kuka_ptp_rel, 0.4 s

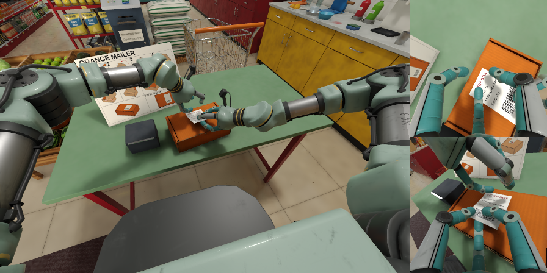R joints 98 54 -125 122 -5 -23 -120, 535 -122 121, 61 67 -43, 29 -69 -66, 16, tips 0 -16 147, 14 8 146, -14 8 147. L joints 96 8 -103 75 -106 54 -56, 632 -108 130, 34 -44 -83, -43 -86 28, 45, tips 0 30 147, 26 -15 147, -27 -15 147. Torso joints 318. Base. Camera 101 -21 547, 62 -16 -77, -25 -97 0

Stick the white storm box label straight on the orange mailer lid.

R: PTP_REL {A1 0.00, A2 -0.09, A3 -0.01, A4 -0.06, A5 0.04, A6 -0.01, A7 0.02}
R: GRIP(16.2)
L: PTP_REL {A1 -2.04, A2 -2.11, A3 -1.02, A4 -2.92, A5 -0.92, A6 -0.46, A7 1.22}
